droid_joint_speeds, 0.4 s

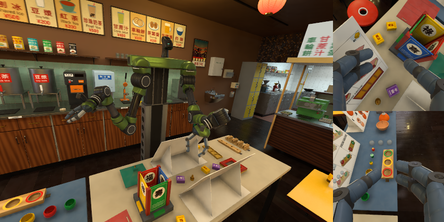R joints 71 13 142 29 -94 101, 268 -682 413, 9 -82 -56, -99 -10 0, 20, tips 0 -19 146, 12 18 146, -12 18 146. L joints -19 44 74 61 -107 68, 661 -139 312, 28 -54 -80, -81 -58 11, 46, tips 0 32 145, 12 -31 147, -12 -31 146. Torso joints 659. Base. Camera 1111 -590 722, -82 49 -31, 49 87 7

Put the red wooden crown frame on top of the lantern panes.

[0.00, 0.00, 0.00, 0.00, 0.00, 0.00, 0.85, 0.000, 0.000, 0.000, 0.000, 0.000, 0.000, 0.000, 0.000, 0.000, 0.35, -0.01, 0.12, 0.05, -0.03, 0.29, 0.63, 0.000, 0.000, 0.000, 0.000, 0.000, 0.000, 0.000, 0.000, 0.000, 0.000, 0.000, 0.000, 0.000]
